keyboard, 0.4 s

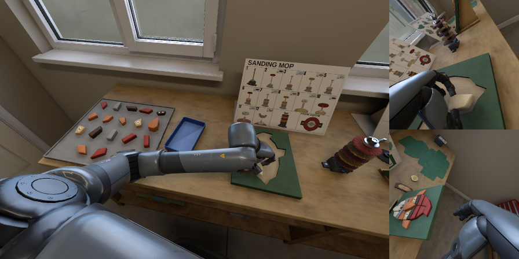R 707 159 108, -24 97 -4, 85 19 -49, 96, tips 17 -13 122, 29 106 123, 6 107 125, -18 107 121. L 236 524 290, 1 100 0, -94 1 -34, 13, tips 17 -26 108, 26 -65 109, 6 -45 64, -14 -42 57. Base. Head 22 48. Camera 1340, 0 74 67, 100 0 0

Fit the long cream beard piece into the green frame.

L> d1 f8 w1 q1 x13
